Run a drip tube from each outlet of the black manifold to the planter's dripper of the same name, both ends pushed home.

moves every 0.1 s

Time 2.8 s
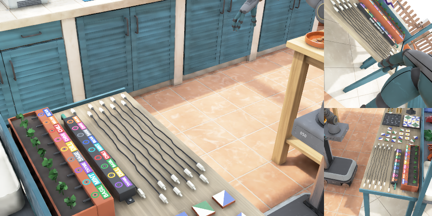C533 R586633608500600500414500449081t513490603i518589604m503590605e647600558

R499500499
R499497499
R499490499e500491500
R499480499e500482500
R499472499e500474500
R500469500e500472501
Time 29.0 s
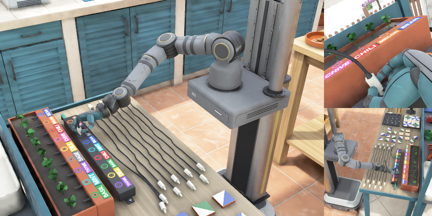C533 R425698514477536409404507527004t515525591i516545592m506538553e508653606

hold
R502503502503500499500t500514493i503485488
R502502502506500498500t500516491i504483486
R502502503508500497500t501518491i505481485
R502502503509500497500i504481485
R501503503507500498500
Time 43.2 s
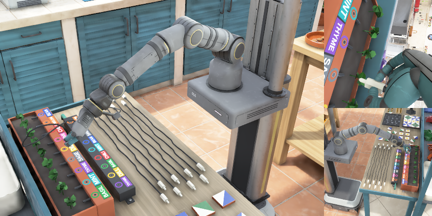C533 R427673469430571512483500402004t514525591i516546591m506538553e521611535

R493533504t502512494i503488493
R498527502t501507496i501492496
R499518502t501506496
R500510501
R500504501
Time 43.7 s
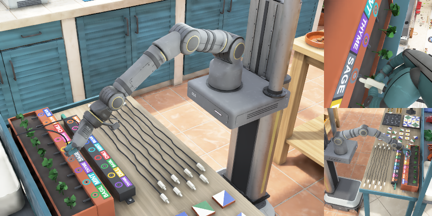C533 R426681470429569512484500401004t514525591i515546592m506538553e519616535

hold
hold
hold
hold
hold
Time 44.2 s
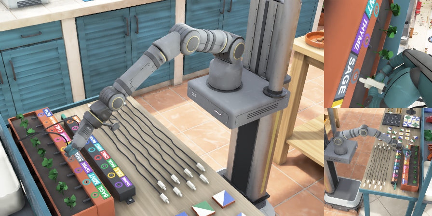C533 R426682470429569512484500401004t515525591i516546592m506538553e518616535

hold
hold
hold
R501502499502500505500
R503504497504500509500
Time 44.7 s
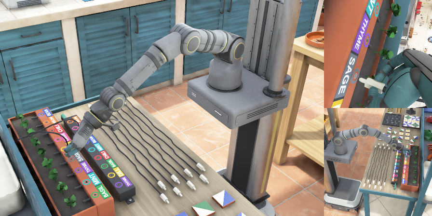C533 R426682470427568512484501401004t515525591i516546592m506538553e519616534

R503505497504500509500
R502504498502500506500
R500504500
R500507501
R500508501
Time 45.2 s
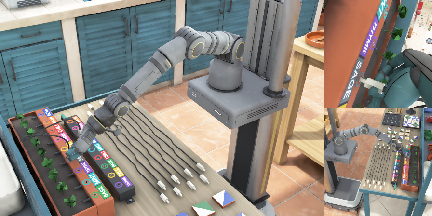C533 R427684469423562514484502401004t514525591i516546592m506538553e522618530

R500508501
R500509502t501507496
R500511503t502509495i502490494
Rt502511494i502488493
Rt503512493i503487492
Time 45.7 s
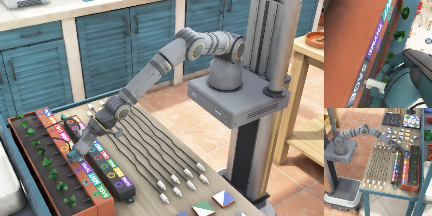C533 R427686469423562514484502401004t513526590i516547592m506538553e522619529

Rt503513493i502485491
Rt504515492i503484489
hold
hold
Ri503484490
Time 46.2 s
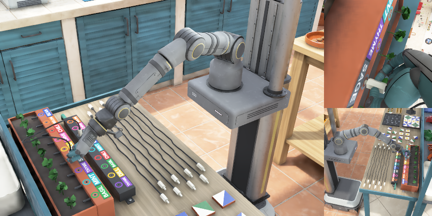C533 R427686469423562514484502401004t513526590i516546592m506538553e522619530

hold
hold
hold
hold
hold
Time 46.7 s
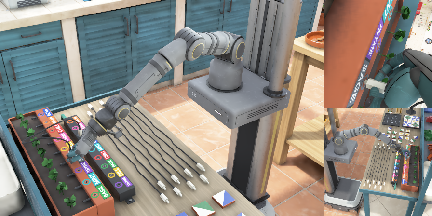C533 R427686469423562514484502401004t513526590i516547592m506538553e522619529

hold
hold
R499504502t502509496i501490495
R499502502t500501500i500499500
R499501503t500499500i499500500
R499499504t500498500i496501499
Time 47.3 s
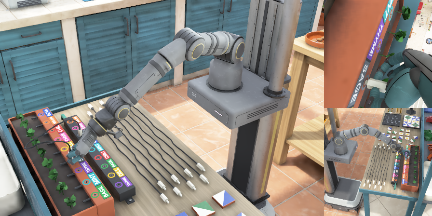C533 R427686469423562514484502401005t512525590i517548593m506538553e522619529

R498493503t501497500i499502499
R498488502499501500500t500497500i499502499
R499484501t500496500i499504500
R499485501498501501500t500498500i499503500
R499488500t501501500i499504500m500499503
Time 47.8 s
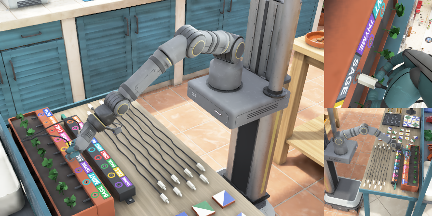C533 R427682469423562514483501401012t513521590i515552592m506538553e523616530

R499492500t501503500m500500505
Rt501503500m500500505
R500498501t501502500m500500505
Rm500500504
Rm500499504
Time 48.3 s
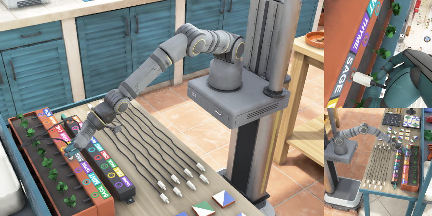C533 R427680469423562514483500402009t514524590i515554592m506537560e523615530

hold
hold
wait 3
R500501501
hold
hold
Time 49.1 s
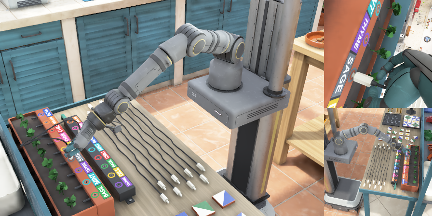C533 R427681469423562514483500402008t514524590i515554592m506536562e523615530

hold
hold
R499500501t500504500i500495500
R498500501
Ri500495500
R499501500t500502500i500497500
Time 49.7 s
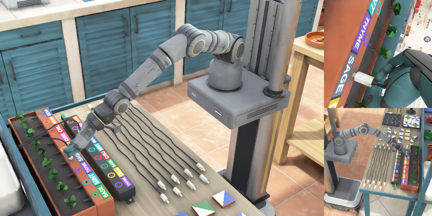C533 R426681470423562514483500402003t514528591i515549592m506536562e523616530

R500502500i500498500
R500504500t500502500
R500505501t501500499i501498499
R500507501t502507496i502492495m500500499
R500509501t502512493i503487492m500500497
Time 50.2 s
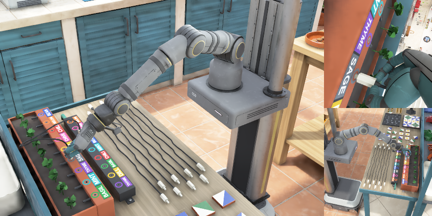C533 R426682469422562514483500402002t514528590i516549592m506536561e523616530

R500511502t503516491i503484490
R499513502t503518490i503482489m500500497
R499514502i504483489m500500497
R499515502t505517490
R500516502t505515492i503484490m500500497
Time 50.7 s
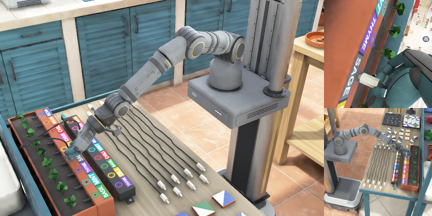C533 R426683470422561513483499402001t511529590i515548592m506537557e522618530

R500516502i503485491
Rt506514493m500500498
Rm500500498
Rm500501498
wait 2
R499505501t503507497i501492496
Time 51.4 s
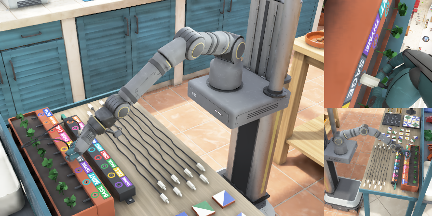C533 R426685470422561513483499402001t510529589i515548592m506538553e522618530

R500500501t500500501i500499500m500499501
R504496500t500499500i500501500
R508492499500501499500t500498500i500502500
R514485498498502496500t501498500i500502500
R519476497495504492500t500497500i500502500
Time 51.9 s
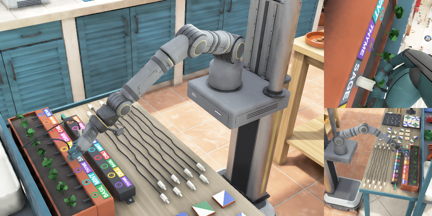C533 R429682469424564514481499402004t510526589i515550592m506537554e524616529

R520468497492506488500t501493501i499508499m500500503
R519464497490507484500t503495501i499507500m500500505
R523466495489508482500m500500505
R528472494489509480500t503499500m499500505
R535481492488509480500i500501500
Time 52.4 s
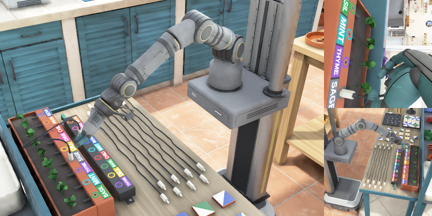C533 R439670467442581511470491405013t513521590i514557592m505536560e528605533

R538489490488509480500m500500503
R540496489488509480500t501500500
R540501489488509479500e514488501
R540504489488509479500
R540505490487509479500
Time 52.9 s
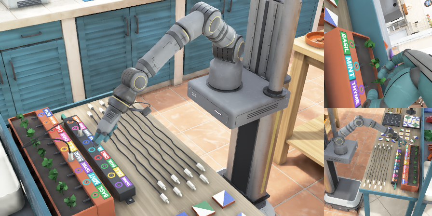C533 R456670462468595501455486412014t514521590i514558592m506536562e534599534

R540505490487510480500
R540506490488510480500
R540507490488509480500
R540509490488509479500
R538512491488509479500
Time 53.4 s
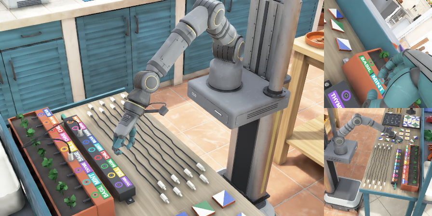C533 R474673457495599487440486421014t514521590i514558592m506536562e537595536

R537516491488509479500
R535521491487509480500
R532526492487509480500
R528531494487509480500
R525535495488509479500
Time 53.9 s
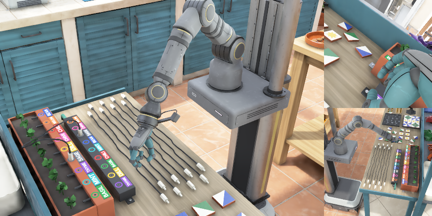C533 R488683453519593469427492432014t514521590i514558592m506536562e530596541

R522538496488509479500
R519538496488509479500
R515535496487509480500
R513531496487509481500
R510525497488508483500
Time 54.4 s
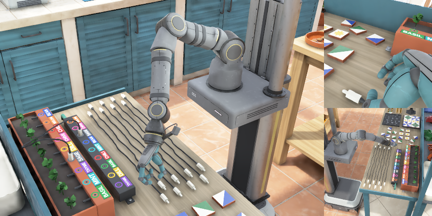C533 R496698451538579451419504442014t514521590i514558592m506536562e508614553

R507520498490507486500
R504512499493504491500
R502506500
hold
hold
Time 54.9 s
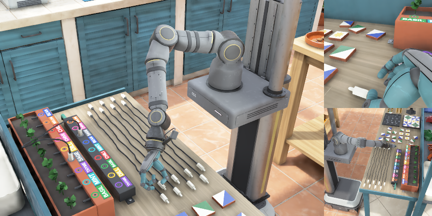C533 R497702450543571444416508446014t514521590i514558592m506536562e502627559

hold
R502503497
R505507494
R507511491
R509513489
R508515489
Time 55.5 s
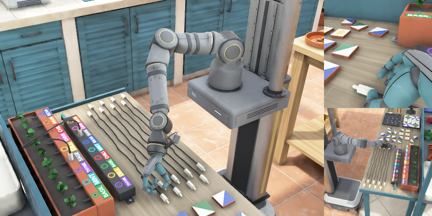C533 R499705448543570444417508445014t514521590i514558592m506536562e502630557

R507517491
R504514494500499500500
R503510498t500502500i500497500
R501506500t500505500i500495500
hold
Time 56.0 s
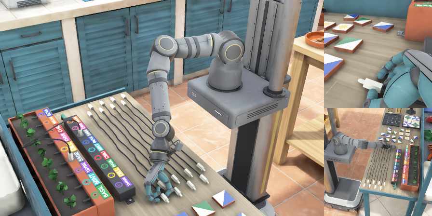C533 R501710445544570444417508445011t514523590i515556591m506536562e502635554

Rt500501500i500495500
Rt500497500i501495500
R501503500
Ri501496501
Ri500496501
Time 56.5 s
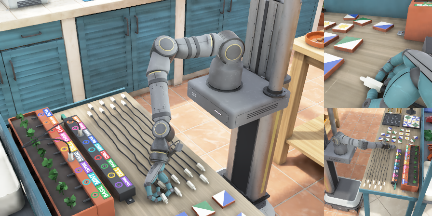C533 R501710445543571444417507445009t514522590i516549591m505536562e502636554

Ri500496500
R501500500i500495500
R501497501t500504499i500498499
R500490501501499501500t501510497i501494496m500500498
R499481500503498505500t501516494i502489492m500500497
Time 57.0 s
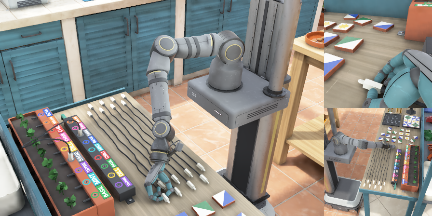C533 R501709445544571445417508445005t514523590i516546591m506536562e502634554

R496472500506495510500t501511495i502490493e513457487
R493466500509493514500t501508496i502492495m500500497
R489463500510492516500t502509495i501491494m500500497
R486461500511491518500
R483461500511491519500t502504497i498494496m500500497
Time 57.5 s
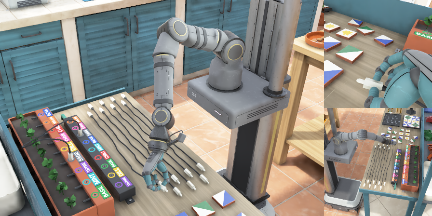C533 R498698446534583457422500438003t514526591i518546591m506536557e511614546

R482460499512491520500t501505497i499493496
R480458498511491520500t501505497m500500497
R480456497511491520500
R480456499511491521500t501507496i502492495m500501498
R480459500512491521500t501509495i502490494
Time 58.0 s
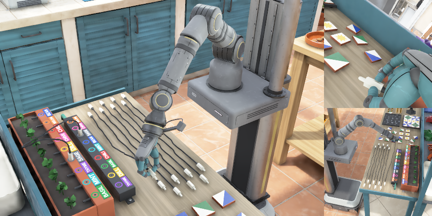C533 R490683445515596474432491427004t515525591i516546591m506537554e537599532

R479461500512491521500t501510494i502489493m500501499
R478463500512491520500t501512493i501487491
R475467499512491520500t501510494i501489493
R472471499512491520500t501508495i501490494
R468476499512491520500t500504497i500494497
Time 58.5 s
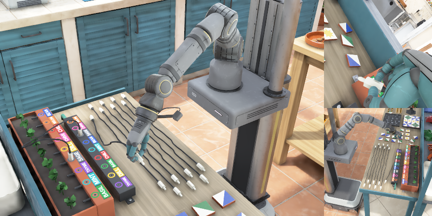C533 R481668445489599491446486417004t515526591i516547591m506538553e547598528

R464481499511491520500t500506497i501492496
R462487499511491520500t501508496i502491495
R460492499511491520500t501509494i502489493
R460496499512491520500t501511493i501488492
R460498499512490520500t501513493i499487491
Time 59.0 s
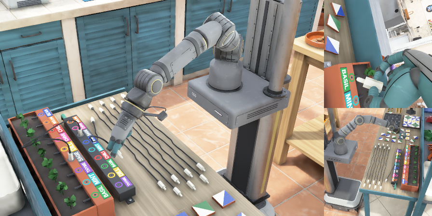C533 R465663445463593503461488409004t514526590i518546591m506538553e543605524

R459499499512490521500t502513492i501486490
R459501499511490521500
R461507499511491520500
R465515499511491519500
R472523499510492517500
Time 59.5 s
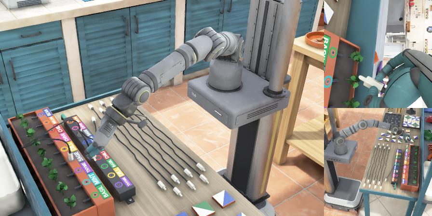C533 R448664444438577511476495403004t515526591i516546591m506538553e536616521

R480531500509493515500
R488534500506494512500t501512493i503488492
R494534500t501507495i502492495m500500499
R497530500t500504497i501494497
R499524501
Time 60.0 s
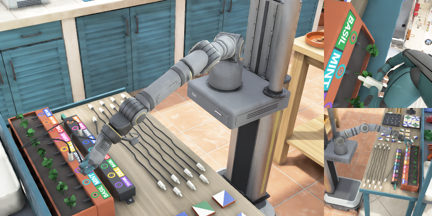C533 R443676444426566512484500401004t515526590i517547591m506538552e534626519

R500516501
hold
hold
hold
hold
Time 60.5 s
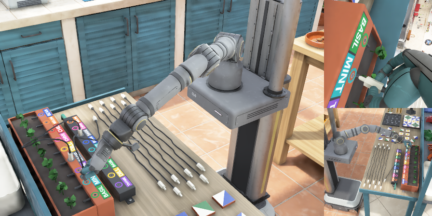C533 R443681444426566512484500401004t515526590i515547591m506538552e534628518

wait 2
R499499501
hold
R499500501501500501500
R500502500503500505500
R501503500505500508500
R502504499506500511500
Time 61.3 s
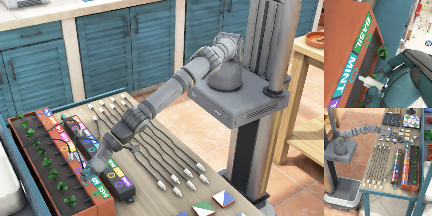C533 R443681444422562514484502401004t515526590i515547591m506538552e535629517

R502504499506500511500
R502505499504500508500
R501505500
R500505501
R499506501
